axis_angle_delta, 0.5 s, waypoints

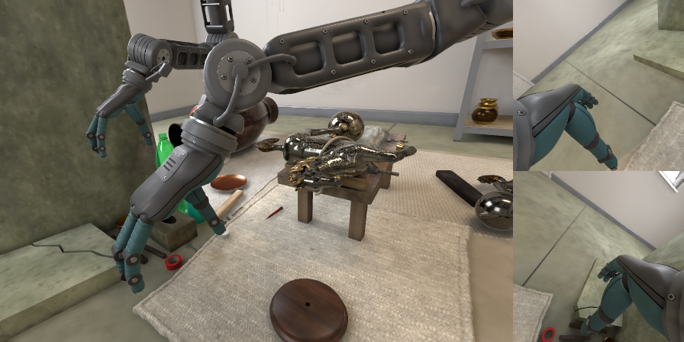R 366 -133 385, 1 -1 -100, 100 4 0, 88, tips 15 -5 124, 21 98 126, 4 99 125, -12 99 122. L 389 233 329, -5 -4 -100, -100 2 5, 96, tips 15 12 123, 21 -106 124, 4 -106 125, -13 -107 122. Base. Camera 460 524 546, -53 -76 -39, -80 60 -7

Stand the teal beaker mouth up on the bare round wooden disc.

right position: -12.2 -10.8 -11.7; rotation: -0.26 -0.08 0.96 19.0; gripper: 8.8; thumb: 0.0 0.0 0.0; index: 0.0 0.0 0.0; middle: 0.0 0.0 0.0; ring: 0.0 0.0 0.0
left position: 2.5 -15.7 10.2; rotation: -0.65 0.72 -0.23 32.6
base: 0.0 0.0 0.0
